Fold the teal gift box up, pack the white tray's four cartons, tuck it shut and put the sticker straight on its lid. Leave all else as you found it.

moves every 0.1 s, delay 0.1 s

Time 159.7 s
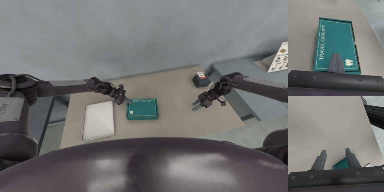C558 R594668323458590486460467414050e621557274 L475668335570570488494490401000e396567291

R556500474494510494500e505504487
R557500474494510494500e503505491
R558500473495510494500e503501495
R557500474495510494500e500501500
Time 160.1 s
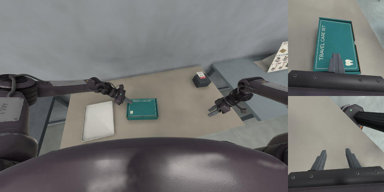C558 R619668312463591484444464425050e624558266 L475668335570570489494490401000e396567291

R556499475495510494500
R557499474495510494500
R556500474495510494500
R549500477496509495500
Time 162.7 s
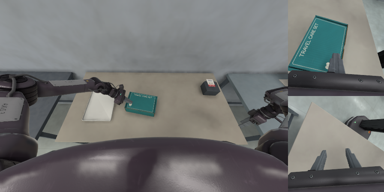C558 R664668293471594481422465448050e619568273 L475668335570570488494490401000e396567291

B479444563
B479442565
B479441566
B479440567
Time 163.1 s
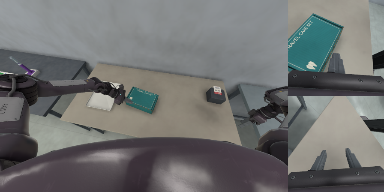C558 R664668293471594481422466447050e619568274 L475668335570570489494490401000e396567292

B479439568
B479439568
B479440567
B479442566
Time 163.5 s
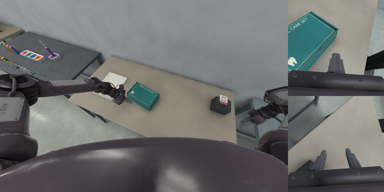C558 R663669293471594481422465448050e619569274 L475668335570570488494490401000e396567292

B480443565
B480445562
B481447559
B482451556
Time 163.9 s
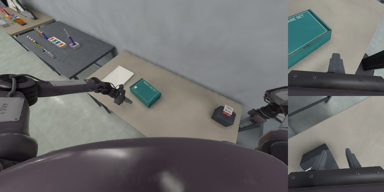C558 R663668293471594481422465448050e619568274 L475668335570570489494490401000e396567292

B483454553
B484458548
B486462543
B487466538
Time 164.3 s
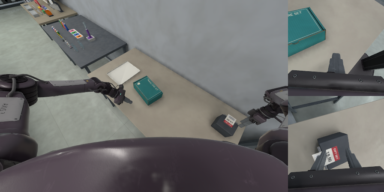C558 R663669293471594481422465448050e618568274 L475668335570570489494490401000e395567292

B489471533
B490476528
B492481522
B494486516
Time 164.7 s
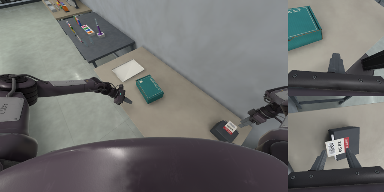C558 R663669293471594481422465448050e618568274 L474668335570570489494490401000e395567291

B497492510
B499497504
hold
hold
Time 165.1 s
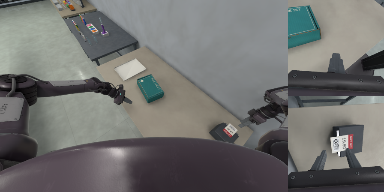C558 R663669293471594481422465448050e618568274 L474668335570570489494490401000e395567292

hold
hold
hold
hold
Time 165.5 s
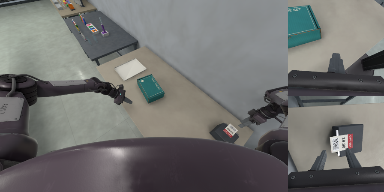C558 R663668293471594481422465447050e619568273 L475668335570570488494490401000e396567291

hold
hold
R491517495
R484534490500501500500
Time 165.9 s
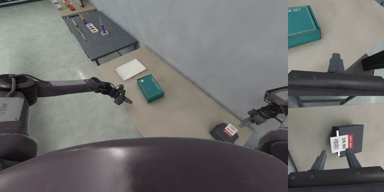C558 R663669293471594481422465448050e619568273 L475668335570570488494490401000e396567291

R485534489
R489524491
R492507494501500499500
R494491496
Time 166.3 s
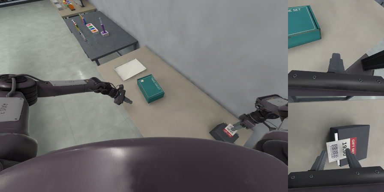C558 R658682289471594481422465448050e619573270 L475668335570570488494490401000e396567291

R496484497
R495485497
hold
R498496498
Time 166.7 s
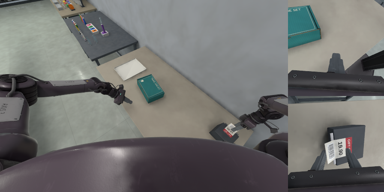C558 R656678289472594481422466448050e623567266 L475668335570570488494490401000e396567291

hold
R499499499500500500478
hold
hold
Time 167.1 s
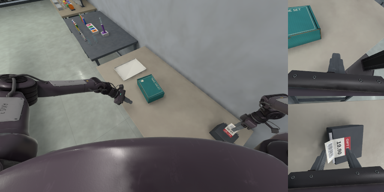C558 R656677288472594481422466448050e623566265 L475668335570570488494490401000e396567291

hold
hold
hold
R499499499500500500472
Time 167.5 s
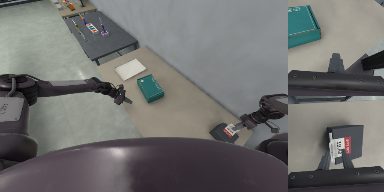C558 R656677288472594481422466448028e623566266 L475668335570570488494490401000e396567291

R500504500
R501509501
R499508499
hold
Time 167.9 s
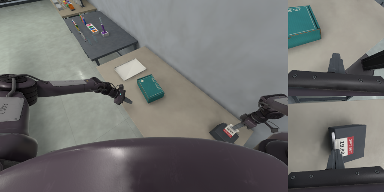C558 R657679289472594481422466448000e622569268 L475668335570570489494490401000e396567291

hold
hold
hold
R499493498
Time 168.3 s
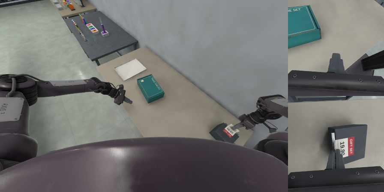C558 R657680289471594481422466448000e621569268 L475668335570570488494490401000e396567291

R497485497
R495479495
R491476493
R485473490
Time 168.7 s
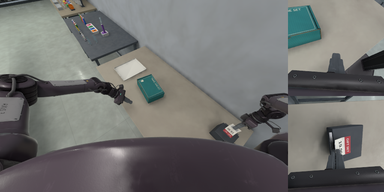C558 R656675288472594481422466448000e624565264 L475668335570570488494490401000e396567291

R481469488
R478462489500502500500
R473460493500505499500
R459474504502513498500
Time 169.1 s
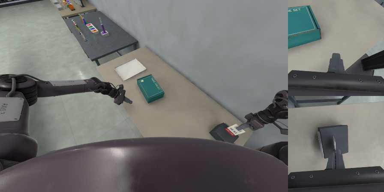C558 R649662284472594482421466449000e629556248 L475668335570570488494490401000e396567291

R444492514503521496500
R436501519503525496500
R435502520504525496500e497503480
R436502520504525496500e497506486
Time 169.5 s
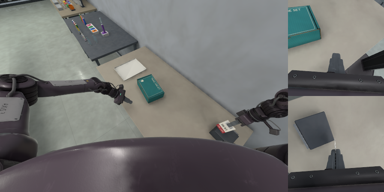C558 R627656290474596493408473471000e629554231 L475668335570570489494490401000e396567292

R436501519505526497500
R436501518505526499500
R436502518505526501500
R436502519506526501500
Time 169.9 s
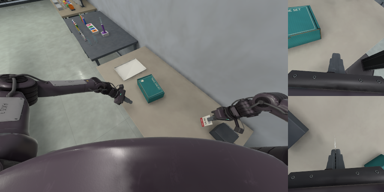C558 R600657299479597509403479507000e629555228 L475668335570570488494490401000e396567292

R437501519506525501500
R437501519506525502500
R436502519506525504500
R436502519507525505500
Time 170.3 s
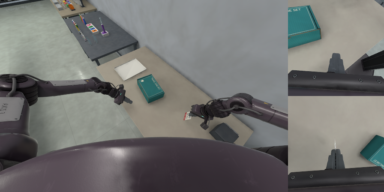C558 R573658308484596524412475541000e629555243 L475668335570570489494490401000e396567292

R437502518507525506500
R438501518508525506500e466514577
R438501519508525506500e454519578
R437501519508524508500e445524569
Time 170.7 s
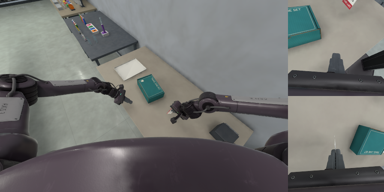C558 R545659316489591539435463566000e621559274 L475668335570570488494490401000e396567291

R435501519508523510500
R436501518509522511500
R438501517509522511500
R444500515508520510500
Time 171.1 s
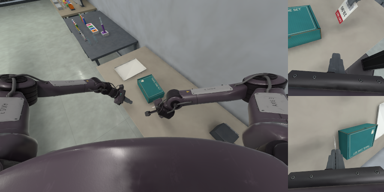C558 R518660325493584554467447578000e596573297 L476669335570570488494490401000e397567291

R453500512507516509500
R467500508505512506500e464522503
R480500505503508504500
R491499502
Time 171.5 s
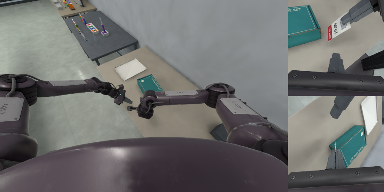C558 R498661331497578563494437577000e575590301 L476668335570570489494490401000e397566291

L502499499
hold
hold
hold
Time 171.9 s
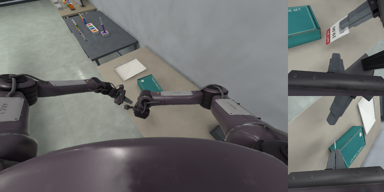C558 R495661332498577564497436577000e572591300 L476668335570570488494490401000e397567291

hold
R502500499
hold
hold
hold
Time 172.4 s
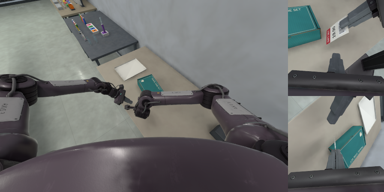C558 R496661332498577564497436577000e573591301 L476668335571570488494490401000e397567291

R501499498 B501501499
B502505494
B504510488
B507516481
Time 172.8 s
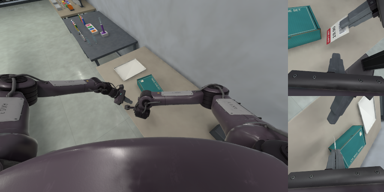C558 R495661332498577564497436577000e572591301 L475668335570570489494490401000e396567291

R499499500 B510522475
B512528468
B514533462
B517537456
